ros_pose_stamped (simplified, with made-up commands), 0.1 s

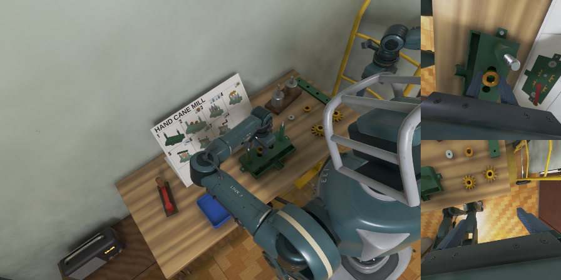R 287 -386 268, 0 0 -100, 0 -100 0, 110. L 435 -9 75, 0 0 -100, 100 3 0, 35. Base. Camera -23 404 1053, 53 -23 -82, -57 -81 -14
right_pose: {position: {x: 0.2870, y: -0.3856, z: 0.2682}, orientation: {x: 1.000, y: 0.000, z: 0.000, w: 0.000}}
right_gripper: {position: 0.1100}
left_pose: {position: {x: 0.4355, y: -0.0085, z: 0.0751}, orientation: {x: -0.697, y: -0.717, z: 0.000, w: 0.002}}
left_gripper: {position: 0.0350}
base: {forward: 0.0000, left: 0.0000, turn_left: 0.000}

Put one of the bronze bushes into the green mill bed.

left_pose: {position: {x: 0.4369, y: -0.0067, z: 0.0645}, orientation: {x: -0.697, y: -0.717, z: 0.000, w: 0.002}}
left_gripper: {position: 0.0252}
